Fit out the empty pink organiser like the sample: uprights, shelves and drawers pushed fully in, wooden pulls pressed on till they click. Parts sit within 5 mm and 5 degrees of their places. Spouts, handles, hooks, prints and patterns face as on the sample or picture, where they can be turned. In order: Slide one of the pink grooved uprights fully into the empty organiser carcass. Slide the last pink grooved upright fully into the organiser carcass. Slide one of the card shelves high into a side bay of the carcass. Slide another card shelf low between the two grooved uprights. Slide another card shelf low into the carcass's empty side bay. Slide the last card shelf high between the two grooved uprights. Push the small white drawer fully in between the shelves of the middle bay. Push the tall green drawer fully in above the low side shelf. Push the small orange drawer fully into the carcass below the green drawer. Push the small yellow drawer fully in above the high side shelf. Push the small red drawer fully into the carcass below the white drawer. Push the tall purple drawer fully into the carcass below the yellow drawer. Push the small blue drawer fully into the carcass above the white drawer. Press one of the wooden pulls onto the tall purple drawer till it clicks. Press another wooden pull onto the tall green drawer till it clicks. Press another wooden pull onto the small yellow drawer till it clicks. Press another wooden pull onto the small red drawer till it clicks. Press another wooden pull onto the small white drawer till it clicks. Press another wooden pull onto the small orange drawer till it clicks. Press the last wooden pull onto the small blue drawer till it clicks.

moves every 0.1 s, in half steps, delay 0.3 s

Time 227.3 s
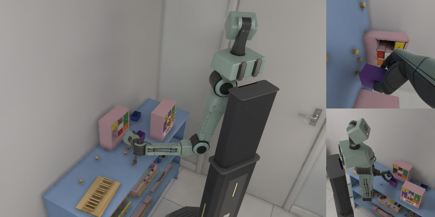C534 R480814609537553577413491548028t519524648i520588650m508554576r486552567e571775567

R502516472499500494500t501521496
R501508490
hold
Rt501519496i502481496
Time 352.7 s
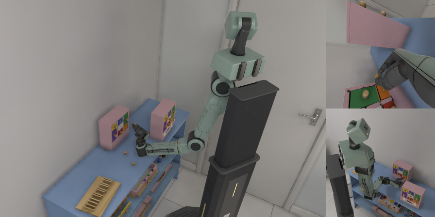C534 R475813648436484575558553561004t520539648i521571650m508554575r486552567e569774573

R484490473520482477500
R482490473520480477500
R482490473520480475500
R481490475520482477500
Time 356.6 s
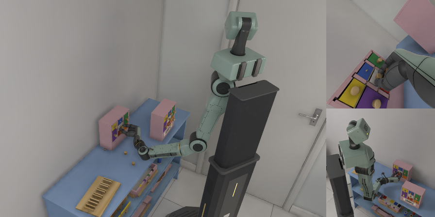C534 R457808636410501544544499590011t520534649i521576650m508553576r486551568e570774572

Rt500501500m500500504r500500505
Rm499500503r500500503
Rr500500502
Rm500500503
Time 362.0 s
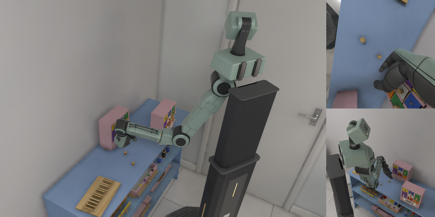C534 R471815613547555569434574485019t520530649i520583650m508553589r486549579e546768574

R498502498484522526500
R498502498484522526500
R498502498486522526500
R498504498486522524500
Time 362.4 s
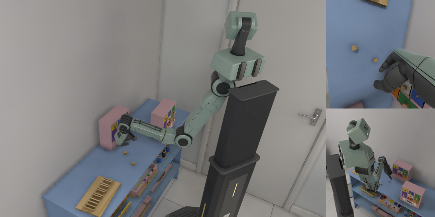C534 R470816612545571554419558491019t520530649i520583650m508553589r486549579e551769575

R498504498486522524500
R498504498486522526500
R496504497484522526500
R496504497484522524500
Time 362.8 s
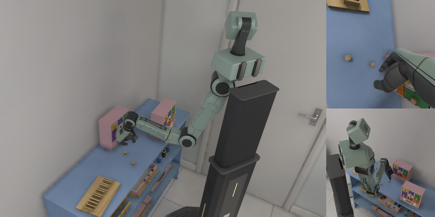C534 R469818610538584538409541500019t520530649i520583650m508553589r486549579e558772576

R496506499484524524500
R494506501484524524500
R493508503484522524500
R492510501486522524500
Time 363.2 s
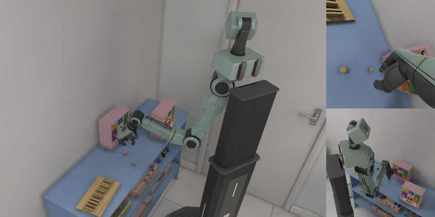C534 R468819609526594522404523513019t520530649i520583650m508553589r486549579e565773576

R492514501486522524500
R490516503487520522500
R492518503490516517500
R496516501493510509500
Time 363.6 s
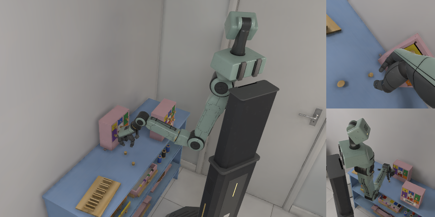C534 R465821609510599508404508529019t520530649i520583650m508553589r486549579e571775575

R498510500497504504500
R500504500500502502500
hold
hold
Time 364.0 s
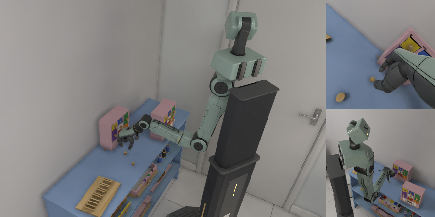C534 R463825609501600500408501538019t520530649i520583650m508553589r486549579e574775574

hold
R500508500
R500518500
R500530498
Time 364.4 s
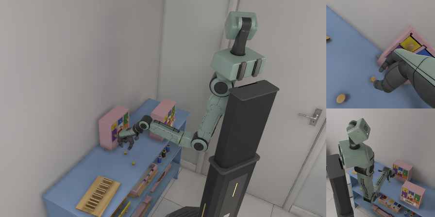C534 R463825609500600500408500539019t520530649i520583650m508553589r486549579e574775574

R500536498
R502536500
R500530500
R500520500
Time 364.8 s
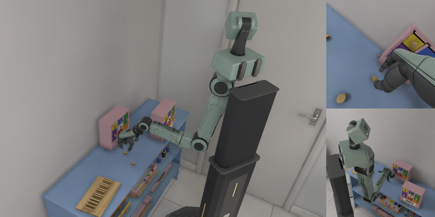C534 R463830608500600500408500538019t520530649i520583650m508553589r486549579e574775574

R500510500
hold
R500502500
hold
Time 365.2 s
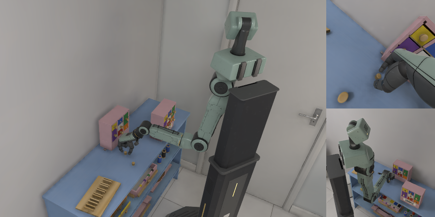C534 R463836608500600500408500538019t520530649i520583650m508553589r486549579e574775574

hold
Rt500502500i500498500
Rt500505500i501494500
Rt500508500i501491500
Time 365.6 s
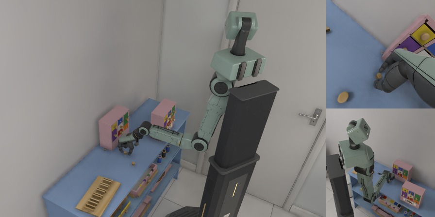C534 R463836608500600500408500538019t520530649i520583650m508553589r486549579e574775574

Rt499510500i500495500
Rt500504500i500495500
Rt500504500i500496500
Rt500502499i500495499
Rt501508497i501491497m500500497r500500497
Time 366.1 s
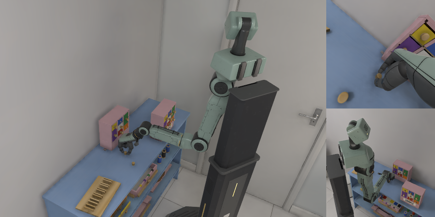C534 R463836608500600500408500538006t519539649i521575650m508553589r486549579e574775574

Rt501514495i502487495m500500496
Rr500500496
Rt501515496i502487496m500500496r500500497
Rt502514496m500500496r500500497
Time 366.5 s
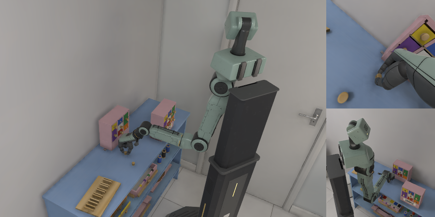C534 R463836608500600500408500538004t519540648i521572650m508553587r487549577e574775574

Rm500500496r500500497
R500498500m500500496r500501497
R500492500
R502486500m500500497r500501497
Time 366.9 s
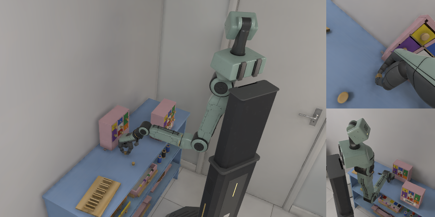C534 R463836608500600500408500538003t519541648i521572650m508553583r487549574e574775574

R504474503505494495500m500500497r500501497
R507464505509488491500
R509468509514484486500m500501497r500501498
R510480512517480480500
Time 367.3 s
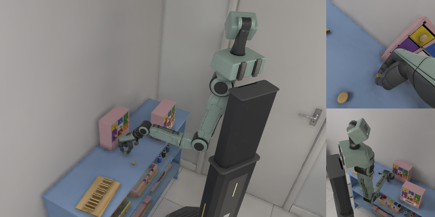C534 R464834609501600500407500538003t519541648i521572650m508553579r486550570e574775574

R510484512517476478500
R510488512519476479500
R511492510519476479500
R511492510517478478500
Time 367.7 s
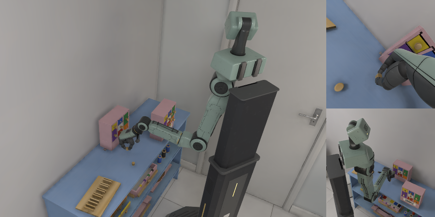C534 R466828611511599512404508525004t519541648i521572650m508554576r486551568e571774575

R510492512517478478500
R510494512518478476500
R508494511518478476500
R508496511518478476500
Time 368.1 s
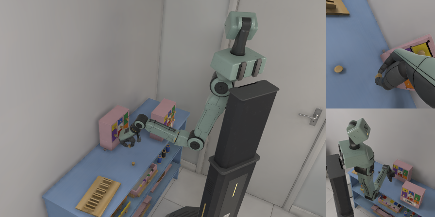C534 R469825614523593529403521510004t519541648i521572650m508554575r486551568e567774575

R510498512518478476500
R508496511517478478500
R506496511517478478500
R508496511518478476500
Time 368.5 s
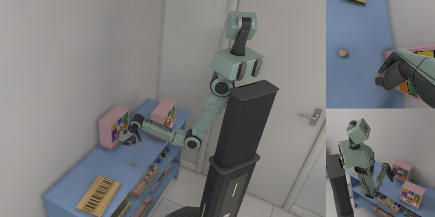C534 R472824618533582546408539497004t519541648i521572650m508554575r486551568e562773576

R506496511518478476500
R506498513518480474500
R506498513516480476500
R506498513516480476500
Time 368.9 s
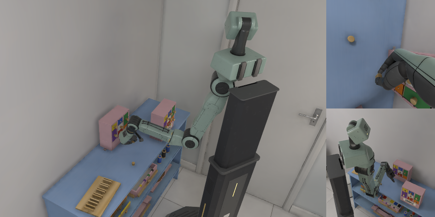C534 R474823621537569562417555488004t519541648i521572650m508554575r486551568e559772575

R506498513518480474500
R506496513518478474500
R506498513516478476500
R506500513516480476500
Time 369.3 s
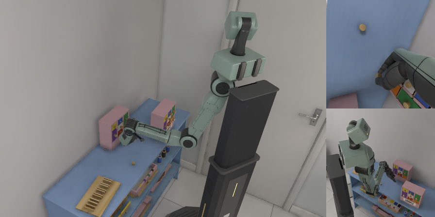C534 R475821625538553576432571485004t519541648i521572650m508554575r486551568e555771575

R506498513516480474500
R506498513516480474500
R506498513518480476500
R504498513518480476500
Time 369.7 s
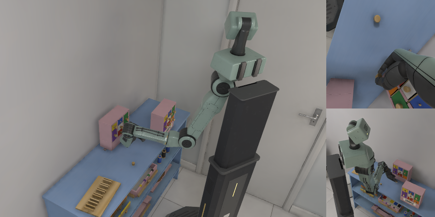C534 R476820628533536587449585485004t519541648i521572650m508554575r486551568e554770574

R506498515516482474500
R506498515516482474500t503513496r500501500
R506498515516480474500
R506498515516480474500
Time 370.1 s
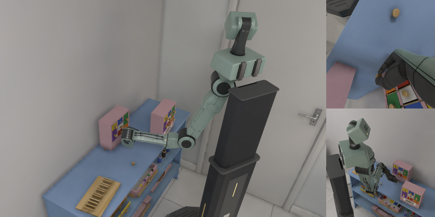C534 R477819631524518595469595490004t519541648i521572650m508554575r486551568e553770573

R506498515516480474500
R506498513516480474500
R506498513516482474500
R504498515516482474500
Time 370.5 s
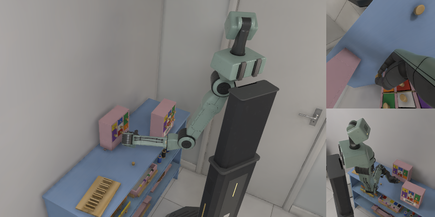C534 R478818635512503599490599499004t520540648i521572650m508554575r486552568e554770572

R506498517516480474500
R506498515516480474500
R506498515516482472500
R504496515518482474500
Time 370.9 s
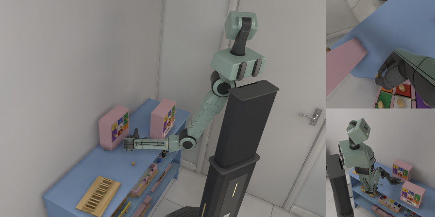C534 R478817638496490599510599511004t520540648i521572650m508554575r486552568e556771572

R506498515518482474500
R506498515516482472500
R504498515516482472500
R504498513516482474500
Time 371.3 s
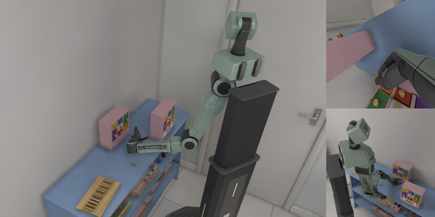C534 R479816642479480596527593526004t520540648i521572650m508554575r486552568e559772572

R504498513516482474500
R502498512516482474500
R502498512518482472500
R504500513518484472500
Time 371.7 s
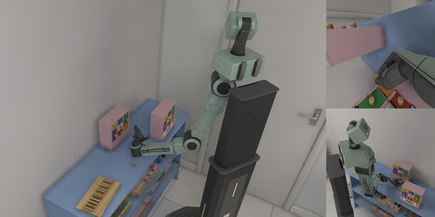C534 R479815645461475589541581541004t520540648i521572650m508554575r486552568e563773572

R503500510516484472500
R501500510516484472500
R501500510516484474500
R499502508516484474500
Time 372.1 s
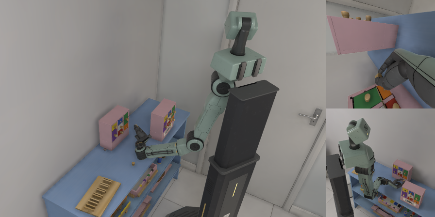C534 R478815647444474579550565557004t520540648i521572650m508554575r486552568e567774573

R497504508518484472500
R497506506518484472500
R495506503516484472500
R492506501516484472500
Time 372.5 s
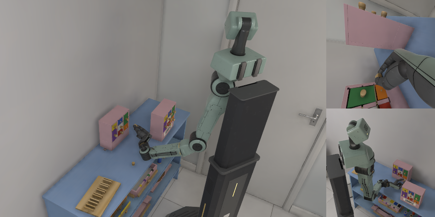C534 R478815649430478568554546570004t520540648i521572650m508554575r486552568e571775573

R490506499518486472500
R486510496518486470500
R482510495516488472500
R479508495514490476500
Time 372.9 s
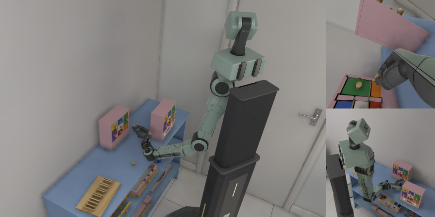C534 R475817649418488555552521582004t520540648i521572650m508554575r486552568e574775573

R478504497511492481500
R482502499508494487500
hold
R498500500
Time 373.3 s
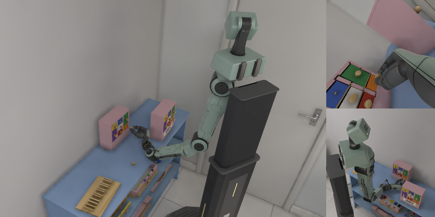C534 R471819647412498548548504588004t520540648i521572650m508554575r486552568e573775574

R500500500
hold
hold
R498500502
R493498503
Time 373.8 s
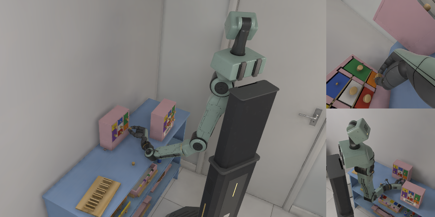C534 R469820647412500547547500588004t520540648i521572650m508554575r486552568e572775574

R490498503
R490498503
R492500503
R492500503
R493500503
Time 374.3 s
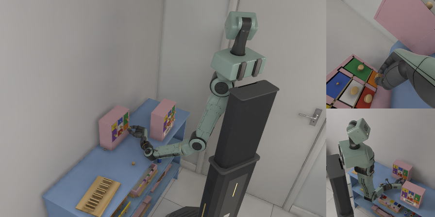C534 R468819648412500547547500588004t520540648i521572650m508554575r486552568e570774575

R493500505
R493500505
R493500503
R493500503
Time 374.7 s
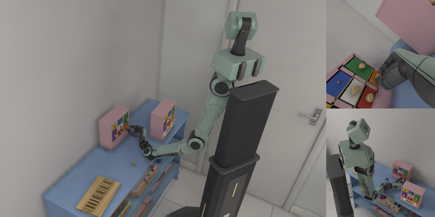C534 R466820649412500547547500588004t520540648i521572650m508554575r486552568e568774575

R493500503
R495500503
hold
hold
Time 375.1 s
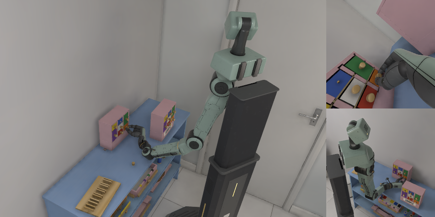C534 R464819649412500547547500588004t520540648i521572650m508554575r486552568e566774576

R498500500t500508498i501491497
R498500500t500501500i500498500
Rt500499500i500501500
hold
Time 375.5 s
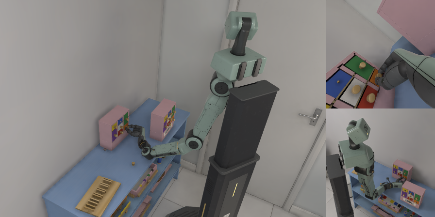C534 R464819650412500547547500588006t520539648i521573650m508554575r486552568e566774576

Rt500499500i500501500
Rt500499500
Rt500496500i499504500
Rt500491500i499509499m500500502r500498505
Rt500493500m500498509r500497508
Rt500495500i500504500m500499506r500497508
Rm500498509r500499506
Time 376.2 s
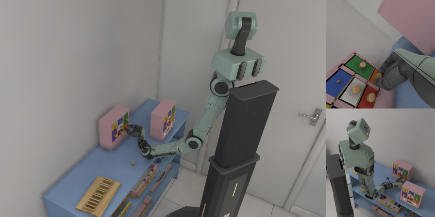C534 R464819650412500547547500588012t520535648i520578650m508554576r486551569e566774576

Rm500498505r500500504
Rr500500503
Rm500500503
hold
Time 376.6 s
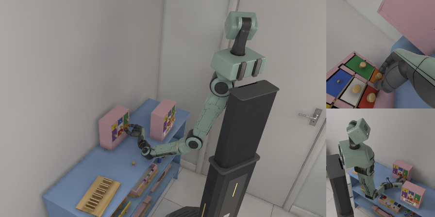C534 R464819650412500547547500588018t520530648i520583650m508551586r487549578e566774576

Rm500501502
R502500498m500501501
R508500497
R517500492
R531498484
R539500483497504504500
